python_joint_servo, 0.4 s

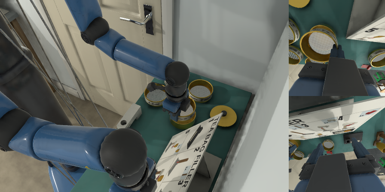R joints -8 17 98 0 -115 8, 524 -155 252, 0 0 -100, 0 -100 0, 94. L joints -5 4 85 0 -89 1, 459 181 85, -1 -1 -100, -8 -100 1, 4. Torso joints 845. Base. Camera 664 -269 826, -37 51 -78, 86 50 -9
right.servo_j([-0.136, 0.303, 1.707, 0.000, -2.009, 0.136])
right.gripper.move(0.094)
left.servo_j([-0.090, 0.073, 1.484, 0.005, -1.562, 0.014])
left.gripper.move(0.004)
torso.move(0.845)
base.move(0.000, 0.000, 0.000)

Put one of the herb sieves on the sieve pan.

right.servo_j([-0.136, 0.304, 1.706, 0.000, -2.009, 0.136])
left.servo_j([-0.084, 0.078, 1.451, 0.001, -1.525, -0.003])
left.gripper.move(0.000)
